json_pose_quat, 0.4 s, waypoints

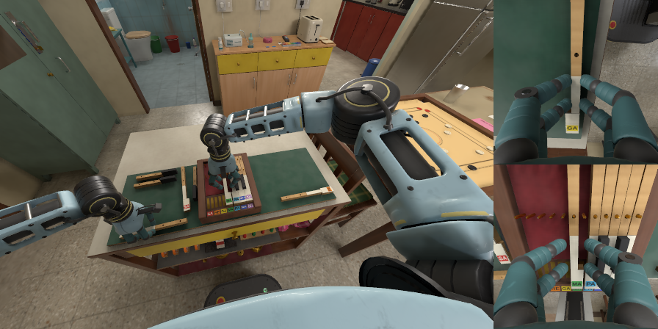R 456 -6 887, -2 0 -100, 1 -100 0, 21, tips 18 -19 131, 19 18 131, -19 19 131, -19 -19 131. L 362 266 834, 0 0 -100, -100 -6 0, 7, tips 19 12 130, 19 -12 130, -19 -12 131, -19 12 131. Base. Camera 129 -14 1376, 62 -13 -78, -20 -98 0
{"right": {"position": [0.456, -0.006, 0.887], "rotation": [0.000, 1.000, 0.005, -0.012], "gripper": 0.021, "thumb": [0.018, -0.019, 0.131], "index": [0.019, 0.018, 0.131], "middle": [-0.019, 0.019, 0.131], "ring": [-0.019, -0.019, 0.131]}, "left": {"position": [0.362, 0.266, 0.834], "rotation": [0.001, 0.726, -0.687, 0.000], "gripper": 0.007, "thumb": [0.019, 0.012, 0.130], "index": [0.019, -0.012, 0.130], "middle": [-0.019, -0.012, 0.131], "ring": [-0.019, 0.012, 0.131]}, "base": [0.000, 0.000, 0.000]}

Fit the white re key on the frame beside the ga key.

{"right": {"position": [0.436, -0.092, 0.915], "rotation": [0.000, 0.977, 0.214, -0.006], "gripper": 0.015, "thumb": [0.018, -0.017, 0.131], "index": [0.019, 0.017, 0.131], "middle": [-0.019, 0.018, 0.130], "ring": [-0.019, -0.017, 0.131]}, "left": {"position": [0.381, 0.215, 0.898], "rotation": [0.002, 0.823, -0.568, 0.001], "gripper": 0.000, "thumb": [0.019, 0.006, 0.128], "index": [0.019, -0.002, 0.126], "middle": [-0.019, -0.001, 0.127], "ring": [-0.019, 0.002, 0.127]}}
